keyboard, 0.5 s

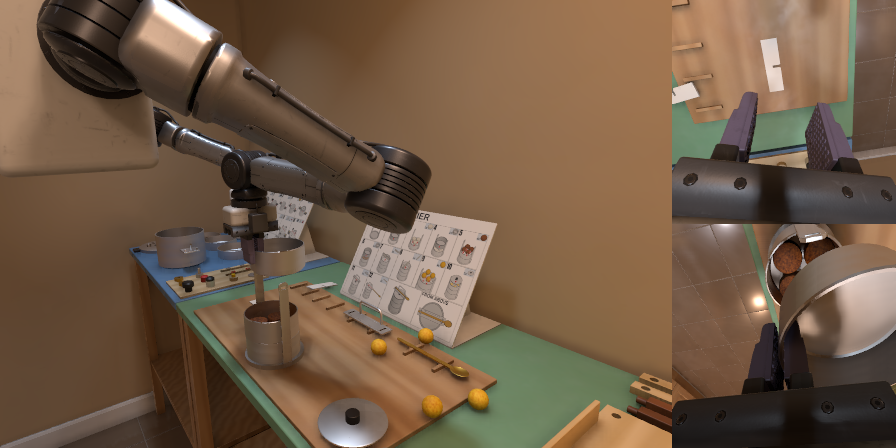R -175 230 777, 0 100 0, 82 0 57, 6. L -238 232 1060, 9 95 -30, -95 0 -30, 46. Base. Camera 1331, -1 21 98, 100 3 0

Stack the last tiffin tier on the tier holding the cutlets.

R> a14 f50 s10 x6
